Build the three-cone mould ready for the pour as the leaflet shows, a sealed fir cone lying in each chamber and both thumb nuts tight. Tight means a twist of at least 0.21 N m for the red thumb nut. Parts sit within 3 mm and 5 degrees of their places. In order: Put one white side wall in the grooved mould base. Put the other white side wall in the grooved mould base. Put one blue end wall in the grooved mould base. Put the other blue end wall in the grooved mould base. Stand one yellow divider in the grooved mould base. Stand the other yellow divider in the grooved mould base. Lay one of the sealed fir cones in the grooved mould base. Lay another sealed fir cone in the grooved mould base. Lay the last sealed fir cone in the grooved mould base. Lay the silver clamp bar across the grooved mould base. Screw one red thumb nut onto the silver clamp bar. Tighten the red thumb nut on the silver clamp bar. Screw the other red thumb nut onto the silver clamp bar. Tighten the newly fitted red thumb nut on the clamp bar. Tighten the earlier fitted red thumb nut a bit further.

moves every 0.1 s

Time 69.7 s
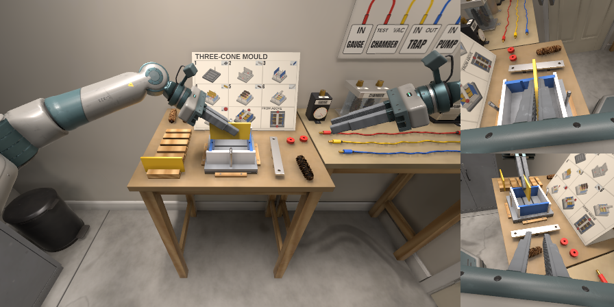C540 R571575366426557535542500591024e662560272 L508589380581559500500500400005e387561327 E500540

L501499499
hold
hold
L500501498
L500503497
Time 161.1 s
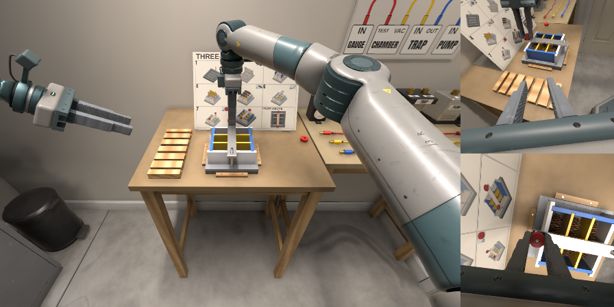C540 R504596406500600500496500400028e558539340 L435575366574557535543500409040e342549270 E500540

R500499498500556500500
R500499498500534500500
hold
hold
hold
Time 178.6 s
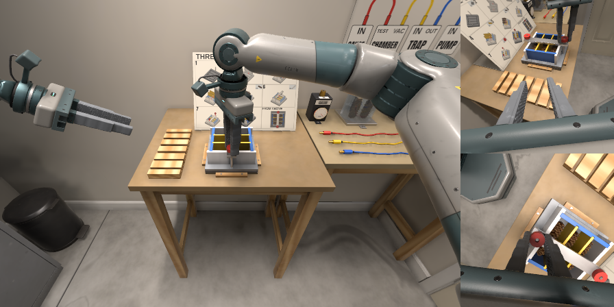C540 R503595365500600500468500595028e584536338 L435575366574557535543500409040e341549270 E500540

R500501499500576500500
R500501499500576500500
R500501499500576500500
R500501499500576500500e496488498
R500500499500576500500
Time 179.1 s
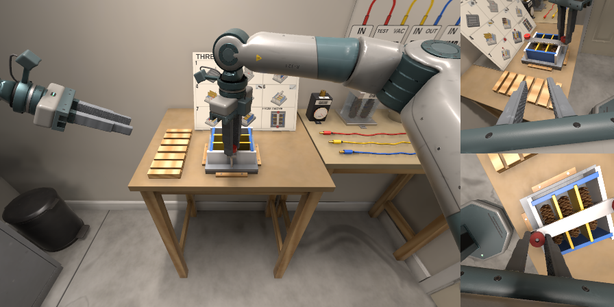C540 R503595365500600500562500579028e584532337 L435575366574557535543500409040e342549270 E500540

R500500500500576500500
R500500500500576500500
R500500500500576500500
R500500500500576500500e496484496
R500500500500576500500
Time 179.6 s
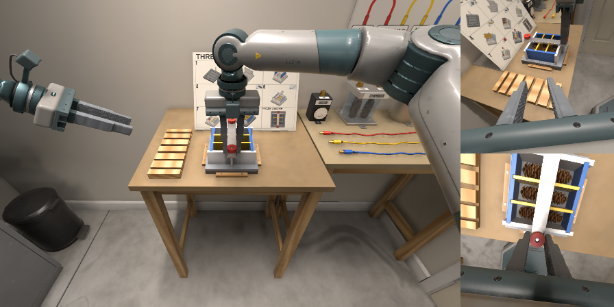C540 R503595365500600500600500492028e584527336 L435575366574557535543500409040e342549270 E500540

R500500500500575500500
R500500500500576500500
R500500500500576500500
R501500500500576499500
R501500500500572499500
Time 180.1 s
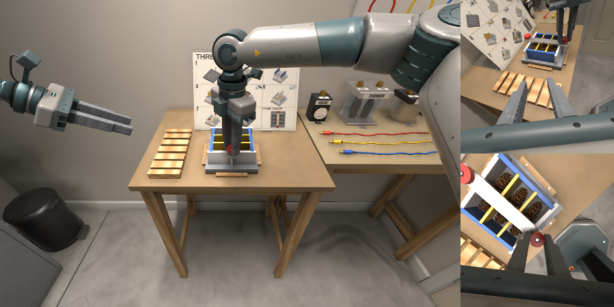C540 R503595365500600500548500412028e583520334 L435575366574557535542500409040e342549270 E500540

R501500500500553499500
R501500499500532499500
hold
hold
R501500499500502500500
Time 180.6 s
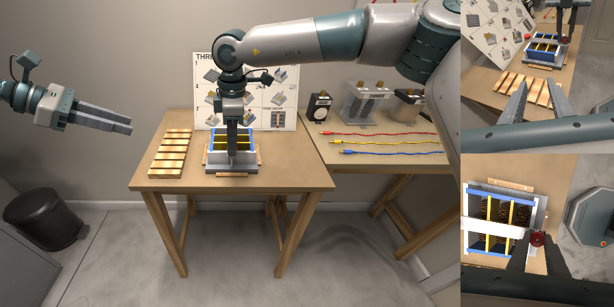C540 R503595365500600500504500400028e582517332 L435575366574557535543500409040e342549270 E500540

hold
hold
R501500499500500500510
R501500499500500500509
R501499499500496500500
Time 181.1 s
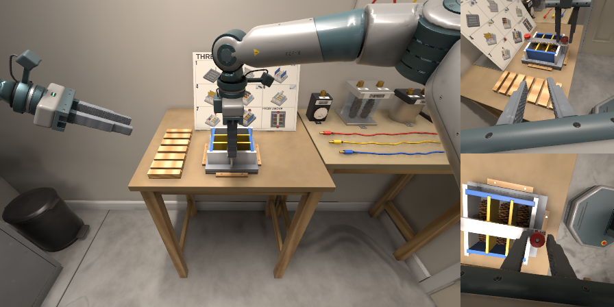C540 R503596365500600500503500400037e582517332 L435575366574557535543500409040e342549270 E500540

R501499499500477500500
R501499499500455500500
R501499499500437500500
R501499499500428501500
R501499499500425501500
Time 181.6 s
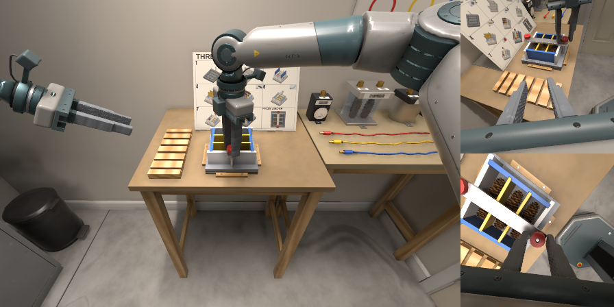C540 R503595365500600500554500416037e582521334 L435575366574557535543500409040e342549270 E500540

R501499499500424501500e500517506
R501499499500423500500
R501499499500423500500
R501499499500423500500
R501499499500423501500
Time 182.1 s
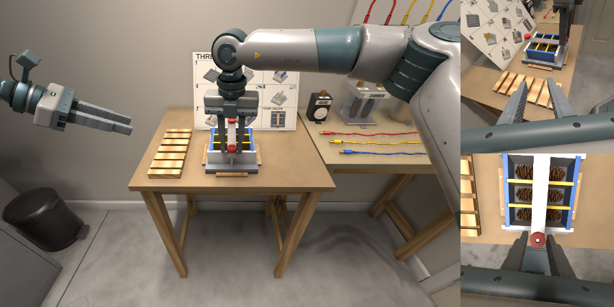C540 R503595365500600500600500500037e583527336 L435575366574557535543500409040e342549270 E500540

R501499499500423501500
R501499499500423501500
R501499499500423500500e498513504
R501499499500423500500
R501499499500423500500
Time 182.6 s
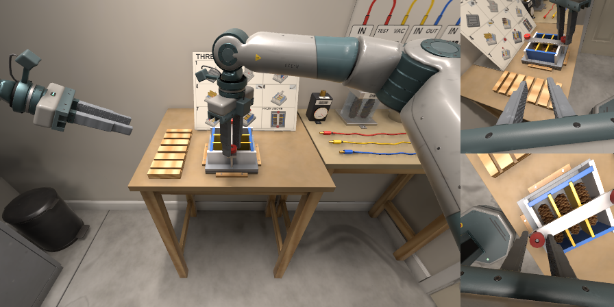C540 R503595365500600500553500585037e584532337 L435575366574557535543500409040e342549270 E500540

R501499499500423500500
R501499499500423500500
R501499499500423500500
R501499499500423501500
R501499499500423500500e498509502
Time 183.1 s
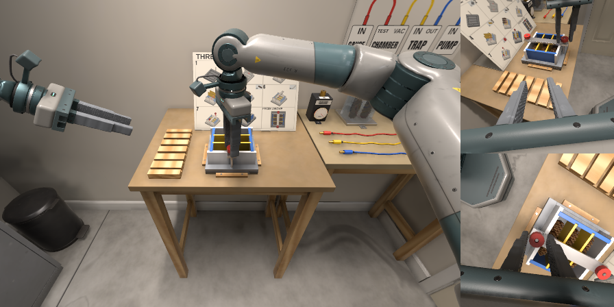C540 R503595365500600500456500590037e584537338 L435575366574557535543500409040e342549270 E500540

R501500499500423500500
R501499499500423500500
R501499499500423500500
R501499499500423500500
R501499499500423500500
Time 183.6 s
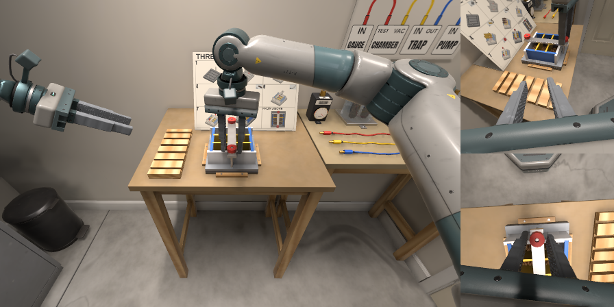C540 R503595365500600500401500511037e584540339 L435575366574557535543500409040e342549270 E500540

R501499499500422500500
R501499499500422500500
R501499499500426500500
R501499499500445500500
hold
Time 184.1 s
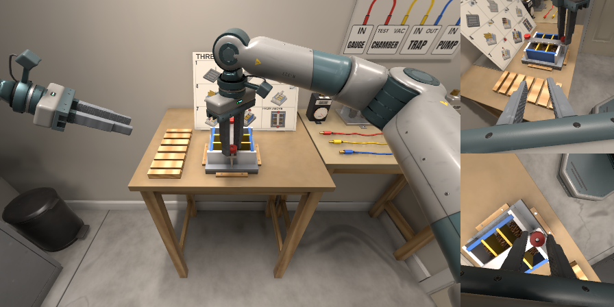C540 R503595365500600500435500424037e583544339 L435575366574557535543500409040e342549270 E500540

R501499499
R501499499500495500463
hold
hold
R501499499
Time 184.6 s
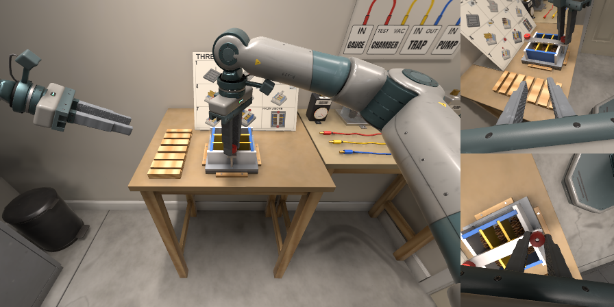C540 R503595365500600500445500416029e583544339 L435575366574557535543500409040e342549270 E500540

R501499499500504500500
R501499499500523500500e498496500
R501499499500545500500
R501499499500564500500
R501499499500573500500
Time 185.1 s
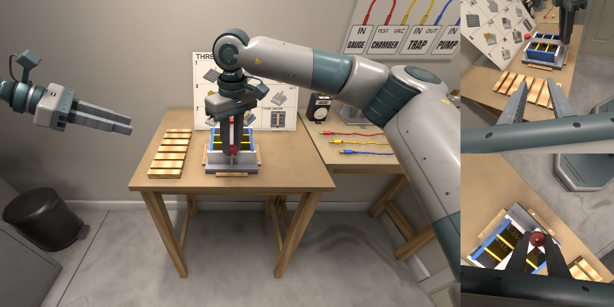C540 R503595365500600500414500448029e583543339 L435575366574557535542500409040e342549270 E500540

R501499499500576500500
R501499499500578500500e498490499
R500499499500578500500
R500499499500578500500
R500499499500578500500
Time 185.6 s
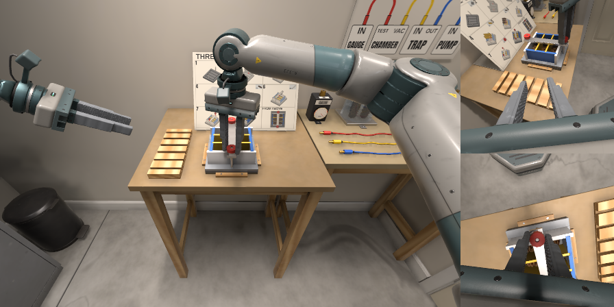C540 R503595365500600500411500545029e584539339 L435575366574557535542500409040e341549270 E500540

R500499499500578500500
R500499499500579500500
R500499499500579500500
R500499499500579500500e498488498
R500499499500578500500
